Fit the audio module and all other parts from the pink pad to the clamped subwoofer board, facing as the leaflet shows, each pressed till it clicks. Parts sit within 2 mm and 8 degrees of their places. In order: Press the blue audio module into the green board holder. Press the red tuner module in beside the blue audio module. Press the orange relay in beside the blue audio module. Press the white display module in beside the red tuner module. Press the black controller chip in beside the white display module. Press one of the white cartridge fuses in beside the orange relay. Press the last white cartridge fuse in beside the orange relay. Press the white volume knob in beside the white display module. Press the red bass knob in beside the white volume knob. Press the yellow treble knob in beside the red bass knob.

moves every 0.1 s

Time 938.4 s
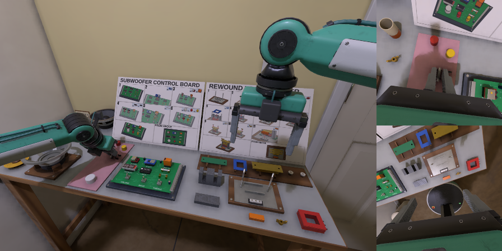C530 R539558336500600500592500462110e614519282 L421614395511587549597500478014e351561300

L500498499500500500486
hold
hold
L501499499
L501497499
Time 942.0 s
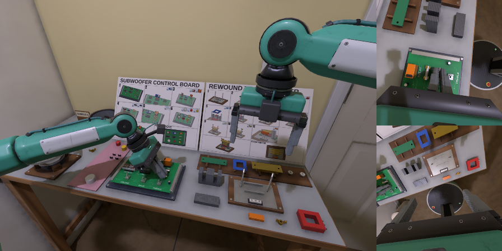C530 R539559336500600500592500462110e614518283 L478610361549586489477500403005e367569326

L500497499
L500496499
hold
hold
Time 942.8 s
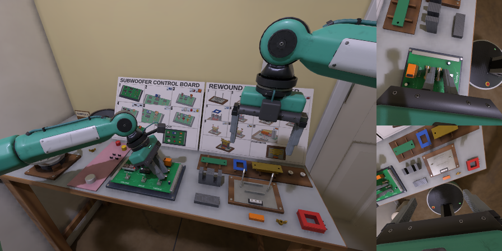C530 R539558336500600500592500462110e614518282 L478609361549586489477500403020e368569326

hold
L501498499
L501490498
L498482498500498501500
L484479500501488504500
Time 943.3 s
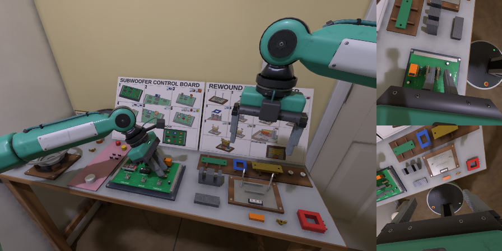C530 R539559336500600500592500462110e614518282 L477604361548587490481500402020e367568326

L467480502501476508500
L452487502500467511500
L443496503498460513500
L439500502495457514500
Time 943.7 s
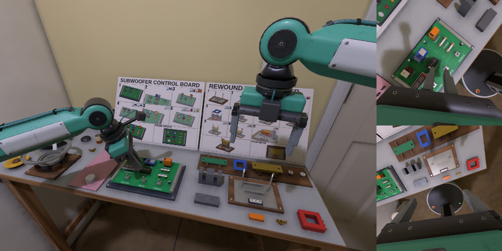C530 R539558336500600500592500462110e614518283 L455600363531594511534500406020e358563314

L438501501493457513500
L439501500492458512500
L440500498490459511500
L446500497489462508500
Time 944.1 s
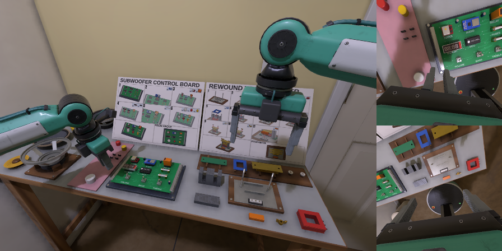C530 R539558336500600500592500462110e614518282 L428600363508599511583499444020e352561302

L454501497490467506500
L464506498492474505500
L475511498494482503500
L487514498496490501500
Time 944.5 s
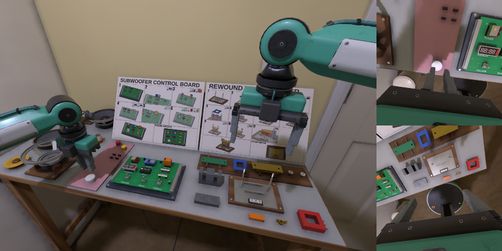C530 R539559336500600500592500462110e614518282 L414604362500600501597500476020e349560296

L495513498498496501500
L499509499
L500504499
hold
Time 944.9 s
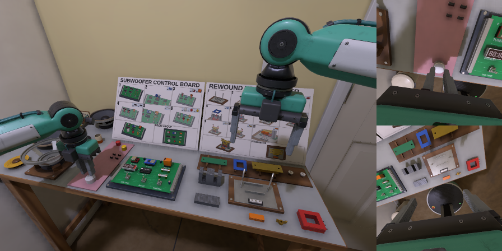C530 R539559336500600500592500462110e614518282 L414608362500600500598500478020e349559295

L501499499
hold
hold
L500499499500500500521
hold
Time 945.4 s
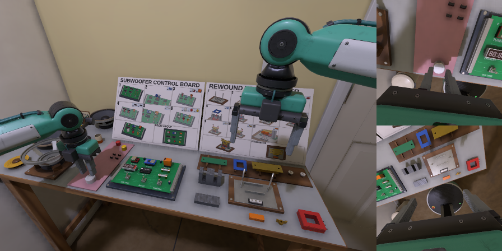C530 R539558336500600500592500462110e614518282 L414608362500600500598500478038e349559295

hold
hold
L500500499
L500506499
L500512499
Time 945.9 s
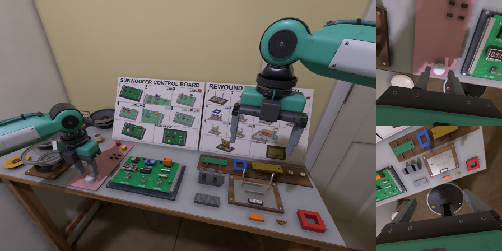C530 R539558336500600500592500462110e614518282 L414610362500600499598500478041e349559295

L500513499
L500512499
L501508499
L501504499
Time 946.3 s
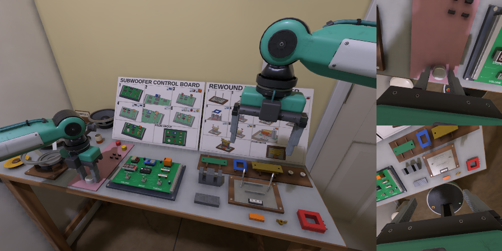C530 R539558336500600500592500462110e614518282 L414615362500600499598500478041e349559295

hold
hold
hold
L500499498501500500460
hold
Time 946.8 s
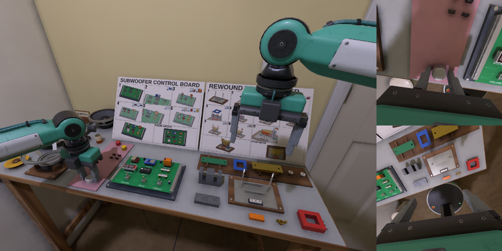C530 R539559336500600500592500462110e614518282 L413615362500600500598500478032e349559295

hold
hold
L501494499
L501486499
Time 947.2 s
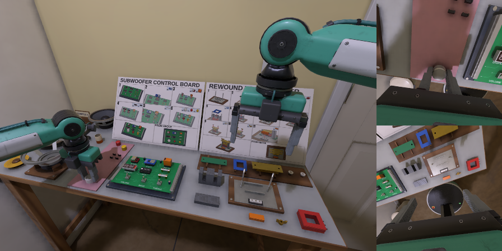C530 R539559336500600500592500462110e614518282 L414614362500600500598500478031e349559294

L502474499
L505462499
L518464498
L538478497
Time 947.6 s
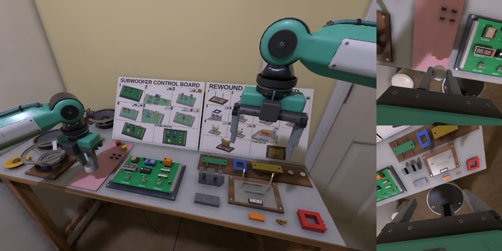C530 R539558336500600500592500462110e614518283 L419600362500600501598500478031e350560298

Re499500501 L552490497499500500500e521507542
L555496497e524505544
L549499497e524503539
L540505496
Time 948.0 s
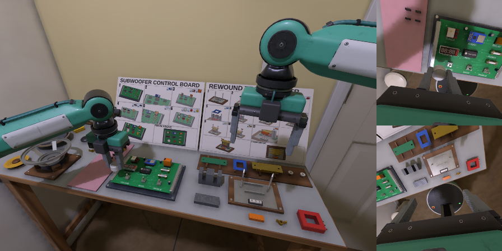C530 R539559336500600500592500462110e614518282 L441600361499600500598500478031e359563316

L528508497
L515510498
L506509498
L502506499
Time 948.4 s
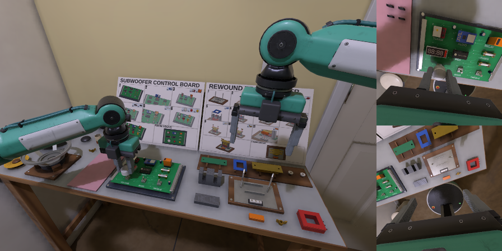C530 R539559336500600500592500462110e614518282 L447604360500600500598500478031e363564321

L500502499
L500500499
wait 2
L501500499
L500502499
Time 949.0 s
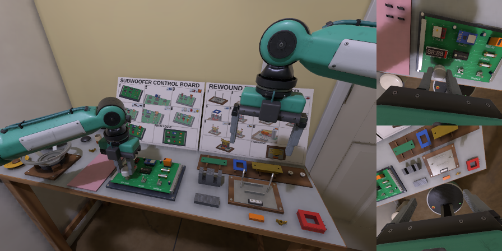C530 R539559336500600500592500462110e614518282 L447605361500600500598500478031e363564321

L500506499
L500508499
L500507499
L500506499
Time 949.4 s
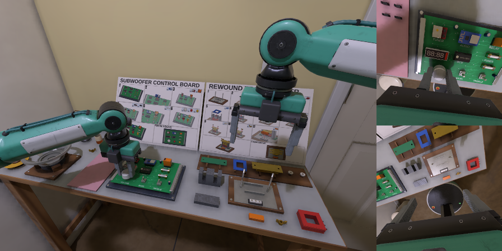C530 R539559336500600500592500462110e614518282 L447608361500600500598500478031e363565321

L501506499
L501509499
hold
hold
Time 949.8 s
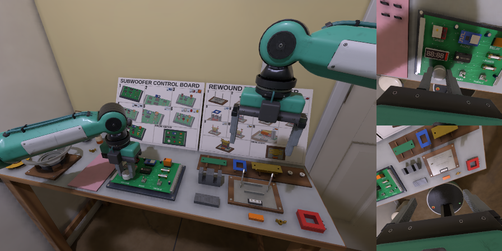C530 R539559336500600500592500462110e614518283 L447609361500600500598500478031e363565321

L500502499
L500498499
L500497499
hold
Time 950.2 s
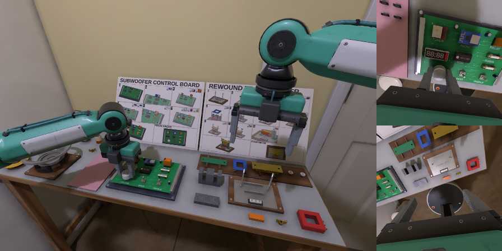C530 R539559336500600500592500462110e614518282 L447608361500600500598500478031e363565320

L501496499
hold
L501496499501500500510
L500496499501500500506
hold
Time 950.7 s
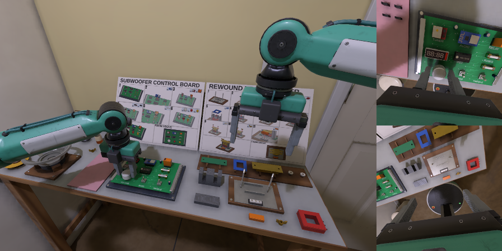C530 R539559336500600500592500462110e614518282 L447608361500600501598500478037e363565320

hold
L501498499
L500491500
L497483505
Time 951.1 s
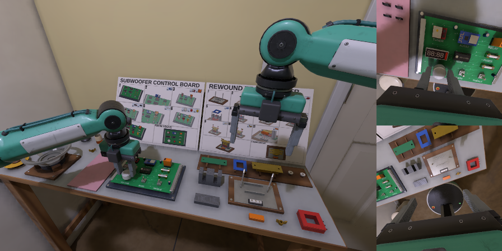C530 R539559336500600500592500462110e614518282 L447606361500600500598500478037e363565321

L489482522
L480486539
L475493549
L473497552
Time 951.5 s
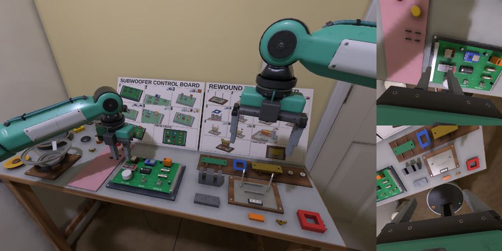C530 R539559336500600500592500462110e614518282 L439601376500600500598500478037e365564322

L473499553e510499512
L473499553e513499515
L473498553e515498517
L474500550
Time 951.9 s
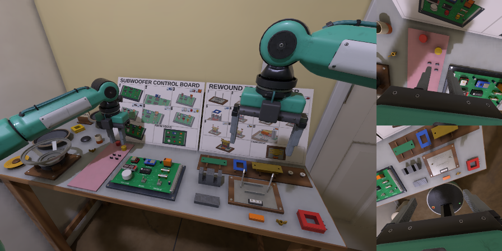C530 R539559336500600500592500462110e614518282 L427601400500600499598499478037e370564328

L478504542
L483510532
L490513519
L496514508
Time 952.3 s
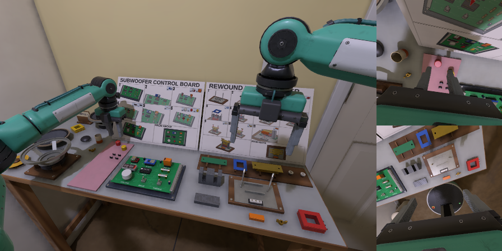C530 R539558336500600500592500462110e614518282 L420604414500600499598500478037e375564333

L499510501
L500505499
hold
hold
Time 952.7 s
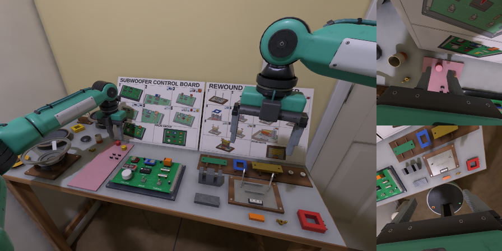C530 R539558336500600500592500462110e614518282 L419608415500600500598500478037e375565333

hold
L500506499500500500493
L500513499
L500514499
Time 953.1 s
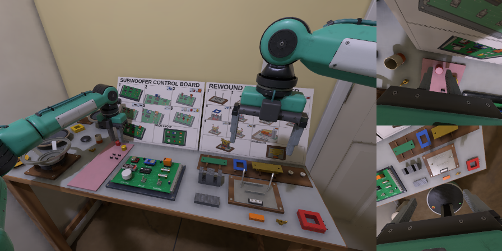C530 R539558336500600500592500462110e614518282 L419612415500600500598500478030e375566333

L500511499
L500508499
L501504499
hold
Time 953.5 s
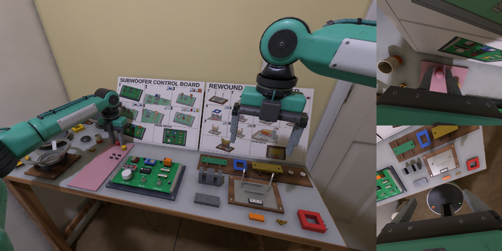C530 R539558336500600500592500462110e614518282 L419615415500600500598500478030e375568333

hold
hold
L500498499500500500470
hold
hold
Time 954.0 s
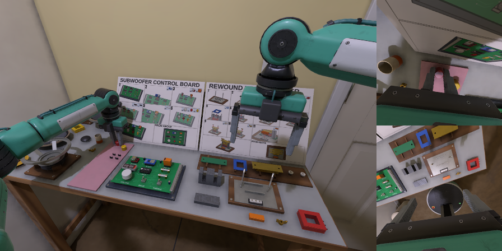C530 R539558336500600500592500462110e614518282 L419615415500600500598500478020e375568333

hold
L501494499
L501486498
L501474497
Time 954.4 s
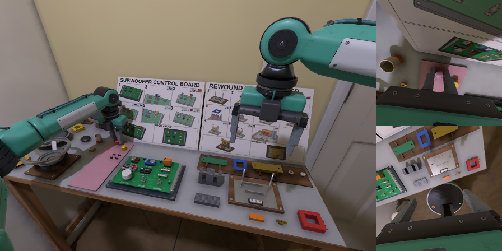C530 R539558336500600500592500462110e614518282 L419613415500600500598500478020e375567333

L503462494
L511463484
L523477468e493493494
L531490457
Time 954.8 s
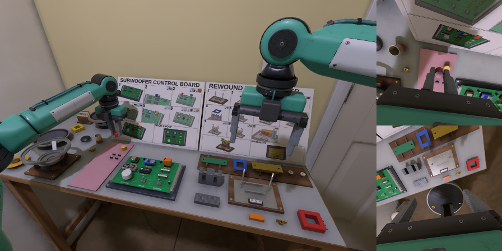C530 R539558336500600500592500462110e614518282 L424600408500600501598500478020e373564331

L534496453
L535499453
L535500452
L535500452
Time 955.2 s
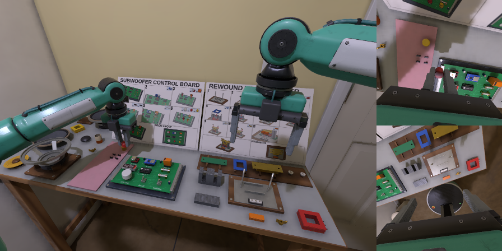C530 R539558336500600500592500462110e614518282 L439599388499600501598501478020e370564328

L535499452
L535500453e503497504
L534500454e507497507
L531501458
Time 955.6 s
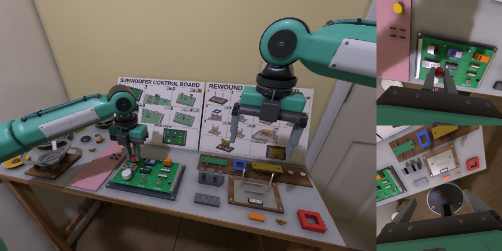C530 R539558336500600500592500462110e614518282 L453599368500600501598501478020e371563329

L525505465
L518508476
L510511487
L504510494
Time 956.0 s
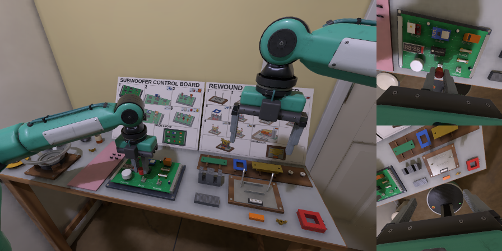C530 R539558336500600500592500462110e614518282 L461602358500600500598500478020e373565332

L502506497
L501502498
hold
hold
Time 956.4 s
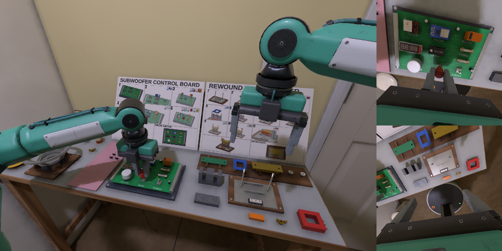C530 R539558336500600500592500462110e614518282 L461604357500600500598500478020e373565331

L500501500
L500503500
L500505499
L501507499
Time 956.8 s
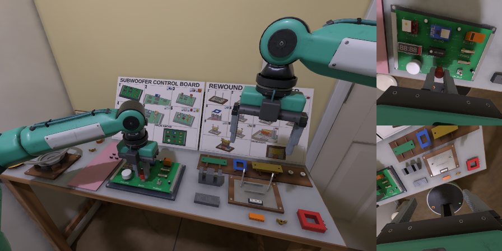C530 R539558336500600500592500462110e614518282 L461606357500600500598500478020e373566331

L501507499
L500506499
L500506499
L500509499
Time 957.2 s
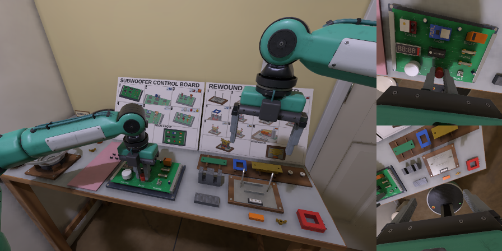C530 R539558336500600500592500462110e614518283 L461608358500600501598500478020e372566331

L500509499
hold
L500503499
L500498499
L500496499
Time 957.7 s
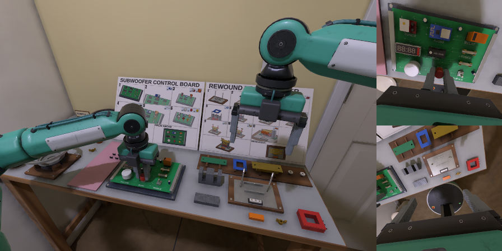C530 R539558336500600500592500462110e614518282 L461608357500600500598500478020e372566331

hold
hold
hold
L500496499500500500510
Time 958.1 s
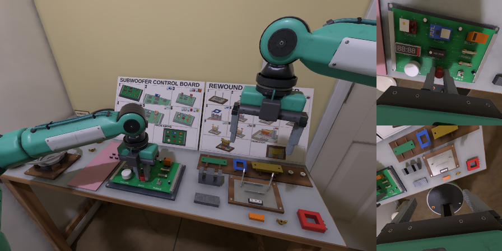C530 R539558336500600500592500462110e614518282 L461608357500600500598500478020e372566331

hold
hold
hold
L501498499
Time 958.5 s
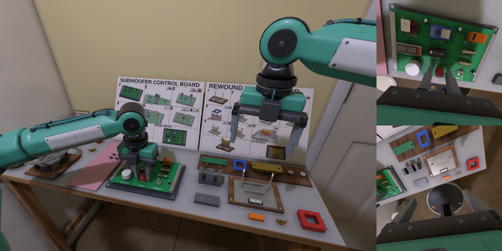C530 R539558336500600500592500462110e614518282 L461607357500600500598500478030e372566331

L500491500
L497483504
L487482519
L476486535
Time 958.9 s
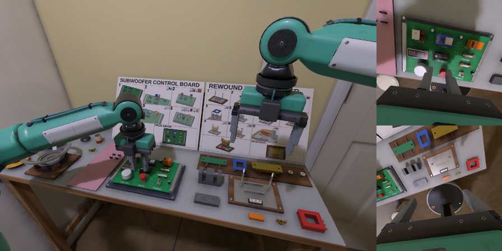C530 R539558336500600500592500462110e613518282 L457601364500600500598500478030e372565331

L469493544
L467497547e497497497
L467499548e500496500
L467498549
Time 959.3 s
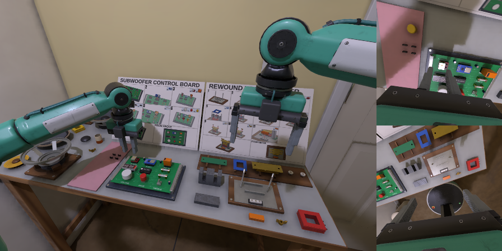C530 R539559336500600500592500462110e614518282 L443601385500600499598499478030e370564329

L467499548
L469500545
L475506537
L481512528
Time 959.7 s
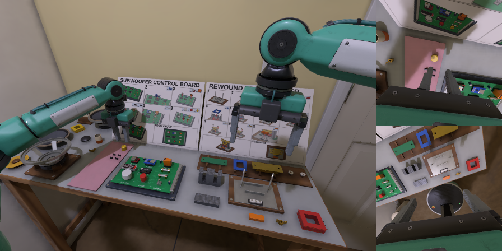C530 R539559336500600500592500462110e614518282 L431602403501600499598499478030e373564331

L489514516
L496513506
L500509500
L501505499
